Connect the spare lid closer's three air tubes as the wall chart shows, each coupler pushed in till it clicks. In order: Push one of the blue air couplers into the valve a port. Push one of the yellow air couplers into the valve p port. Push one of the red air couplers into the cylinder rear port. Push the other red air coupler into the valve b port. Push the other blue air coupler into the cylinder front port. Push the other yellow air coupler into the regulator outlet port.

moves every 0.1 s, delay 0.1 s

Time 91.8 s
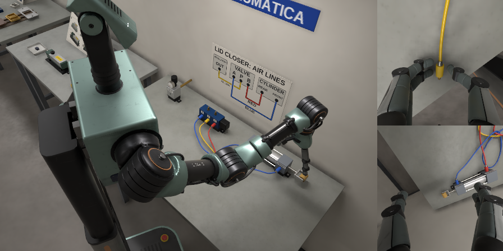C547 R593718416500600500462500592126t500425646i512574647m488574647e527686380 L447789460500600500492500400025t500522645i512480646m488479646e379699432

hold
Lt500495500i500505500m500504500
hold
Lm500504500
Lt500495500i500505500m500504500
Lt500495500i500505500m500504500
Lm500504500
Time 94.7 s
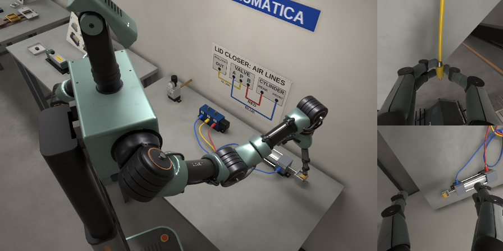C547 R593718416500600500462500592126t500425646i512574647m488574647e527686380 L430774469472594479486475404008t500513644i512489646m488487646e373692471

L468483542500508517500t500475487i500520491m500520491
L471486544503510515500t500474485i500520490
L474491546504512513500t500473485i500521490m500521490
L477495547505514510500
L483497549505516506500
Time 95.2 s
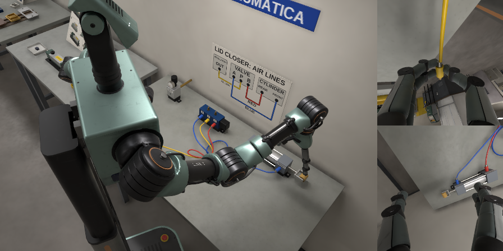C547 R593718416500600500462500592126t500425646i512574647m488574647e527686380 L415766491444582485479469407008t500513644i512489646m488487646e377681496

L490498550504518503500
L496498552502521501500t500476487i500519491m500520491
L501498553501523500500t500473485i500521490m500522490
L504497548500522500500
L506497539500519500500
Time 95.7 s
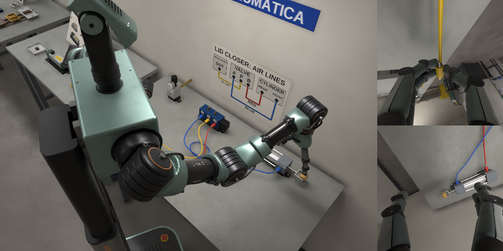C547 R593718416500600500462500592126t500425646i512574647m488574647e527686380 L410765518439579509451472417008t500513644i512489646m488487646e381673506

L504497522500512499500
L500498507
L498498500501501500500t500476487i500520491m500520491
L499499498t500480490i500516493m500517493
Lt500481491i500515493m500516493
